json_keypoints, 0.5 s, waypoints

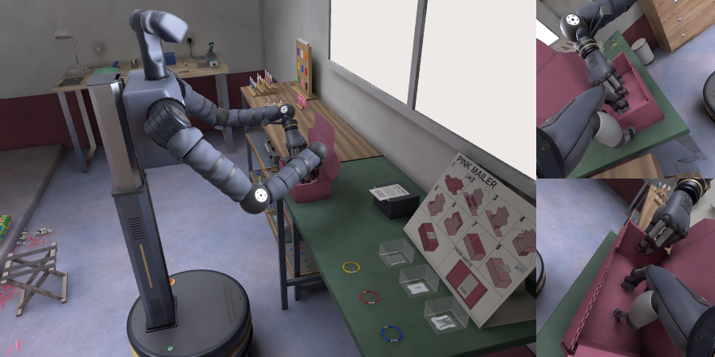R 535 -32 797, 0 0 -100, 8 100 0, 42, tips 16 22 124, 24 79 125, 6 79 125, -10 40 66, -21 39 60. L 526 117 832, 0 -13 -99, -5 99 -13, 25, tips 16 -29 123, 24 -69 125, 6 -69 125, -10 -41 63, -22 -40 57. Base. Camera 132 -1385 1601, 16 87 -47, 98 -21 -6
{"right": {"points": [534.2, -31.6, 917.1, 532.1, -62.8, 797.1, 537.1, -0.5, 797.1], "thumb": [15.9, 21.7, 124.0], "index": [23.9, 79.3, 125.1], "middle": [6.5, 79.0, 124.8], "ring": [-9.9, 39.6, 65.8], "little": [-21.3, 38.8, 59.9]}, "left": {"points": [525.0, 132.9, 951.0, 524.4, 139.6, 829.1, 526.7, 94.7, 835.0], "thumb": [15.5, -28.8, 123.4], "index": [23.6, -68.9, 125.1], "middle": [6.0, -69.4, 125.0], "ring": [-9.6, -41.0, 63.3], "little": [-21.7, -40.0, 56.8]}, "base": [0.0, 0.0, 0.000]}

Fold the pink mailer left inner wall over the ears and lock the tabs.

{"right": {"points": [537.1, -31.3, 914.6, 535.1, -60.7, 794.6, 539.7, -1.3, 794.7], "thumb": [16.9, 20.9, 124.4], "index": [23.0, 73.8, 125.7], "middle": [6.6, 79.5, 124.9], "ring": [-9.9, 39.7, 66.0], "little": [-20.5, 38.5, 59.5]}, "left": {"points": [529.2, 131.2, 948.0, 528.4, 128.3, 827.5, 529.5, 106.5, 830.0], "thumb": [15.6, -36.7, 121.8], "index": [22.8, -60.6, 123.9], "middle": [6.0, -62.3, 123.7], "ring": [-9.6, -41.0, 62.3], "little": [-20.7, -40.0, 55.8]}}
